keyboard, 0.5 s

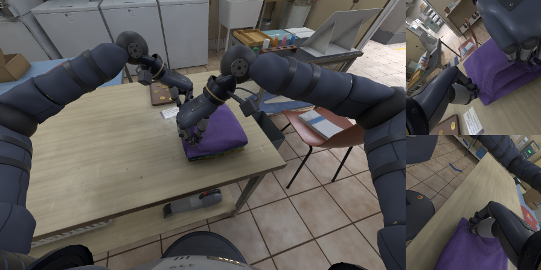R -23 341 266, 1 100 1, -96 1 -28, 0, tips 14 38 126, 24 52 126, 4 53 128, -10 43 56, -22 42 51. L -68 344 417, 0 100 0, -96 0 -27, 0, tips 13 -40 125, 22 -49 125, 2 -49 125, -10 -43 56, -22 -42 51. Base. Head 3 50. Camera 1303, 0 77 64, 100 0 0

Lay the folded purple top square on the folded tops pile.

R> a2 f6 L> a2 f5
